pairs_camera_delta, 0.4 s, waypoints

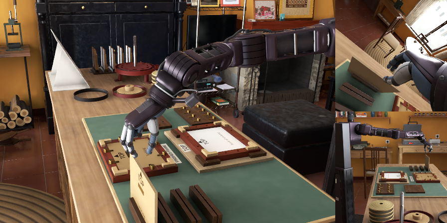R -58 87 796, -2 93 35, -93 11 -34, 22, tips 13 22 105, 20 56 105, 5 56 105, -8 34 55, -18 33 50. Base. Camera 568, 2 -94 -35

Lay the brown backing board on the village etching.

position x=+1 y=+41 z=+13 rotation rx=-0.1 ry=+0.5 rz=+0.2 grip=-1 thumb thumb_x=+0 thumb_y=+0 thumb_z=+0 index index_x=+0 index_y=+0 index_z=+0 middle middle_x=+0 middle_y=-1 middle_z=+0 ring ring_x=+0 ring_y=+0 ring_z=+0 little little_x=+0 little_y=+0 little_z=+0
